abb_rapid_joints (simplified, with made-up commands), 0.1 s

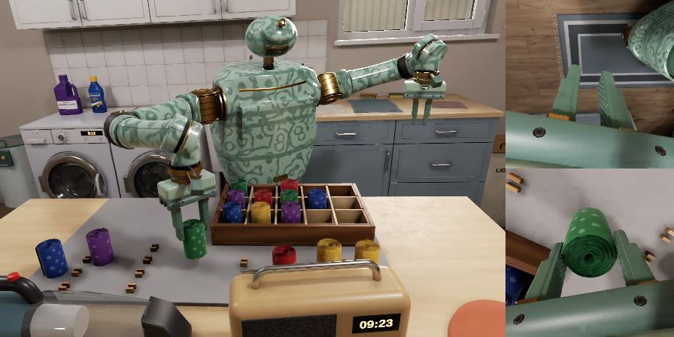R joints 102 63 -85 87 -131 119 -30, 531 -434 106, 0 0 -100, 22 -98 1, 49. L joints 131 70 -100 112 153 -128 45, 433 340 213, 0 0 -100, -69 -72 0, 20. Torso joints 277. Base. Camera 1189 -576 504, -85 38 -37, 42 91 -4
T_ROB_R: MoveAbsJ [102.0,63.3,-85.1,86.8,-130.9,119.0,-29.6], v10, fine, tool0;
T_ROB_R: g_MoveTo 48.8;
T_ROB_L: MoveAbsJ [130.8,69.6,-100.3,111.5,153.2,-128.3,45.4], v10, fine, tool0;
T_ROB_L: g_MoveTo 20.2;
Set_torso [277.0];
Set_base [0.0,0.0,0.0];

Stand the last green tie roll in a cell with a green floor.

T_ROB_R: MoveAbsJ [107.1,59.2,-85.7,86.8,-132.1,125.3,-28.9], v300, fine, tool0;
T_ROB_R: g_MoveTo 42.9;
T_ROB_L: MoveAbsJ [130.8,69.6,-100.3,111.5,153.2,-128.3,45.3], v10, fine, tool0;
